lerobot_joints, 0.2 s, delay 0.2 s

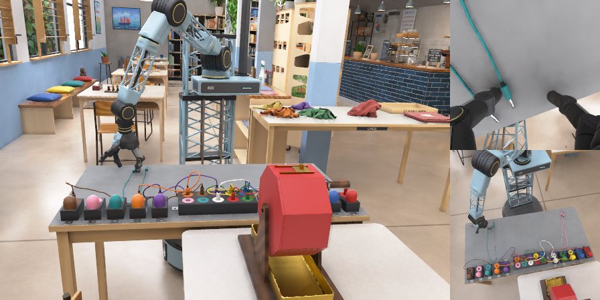R joints 41 60 -16 102 15 28 64, 391 -501 28, -19 4 -98, -60 -79 8, 75, tips 0 -51 176, 30 125 157, 0 47 178, -30 123 158. Torso joints 640. Base. Camera 1984 -549 614, -91 29 -31, 30 95 4
{"j1.pos": 41.0, "j2.pos": 60.2, "j3.pos": -15.7, "j4.pos": 102.4, "j5.pos": 15.0, "j6.pos": 28.0, "j7.pos": 63.9, "grip.pos": 49, "thumb_x.pos": 0.0, "thumb_y.pos": -50.7, "thumb_z.pos": 175.9, "index_x.pos": 30.3, "index_y.pos": 124.7, "index_z.pos": 156.6, "middle_x.pos": 0.0, "middle_y.pos": 47.4, "middle_z.pos": 178.1, "ring_x.pos": -30.3, "ring_y.pos": 123.2, "ring_z.pos": 158.4, "t1.pos": 640.2, "forward.pos": 0.0, "left.pos": 0.0, "turn_left.pos": 0.0}

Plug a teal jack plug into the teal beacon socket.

{"j1.pos": 41.3, "j2.pos": 60.4, "j3.pos": -15.2, "j4.pos": 101.9, "j5.pos": 15.1, "j6.pos": 28.6, "j7.pos": 63.8, "grip.pos": 43, "thumb_x.pos": 0.0, "thumb_y.pos": -44.4, "thumb_z.pos": 169.9, "index_x.pos": 30.3, "index_y.pos": 124.7, "index_z.pos": 156.5, "middle_x.pos": 0.0, "middle_y.pos": 42.4, "middle_z.pos": 171.1, "ring_x.pos": -30.3, "ring_y.pos": 124.6, "ring_z.pos": 157.1, "t1.pos": 640.1, "forward.pos": 0.1, "left.pos": 0.0, "turn_left.pos": 0.0}
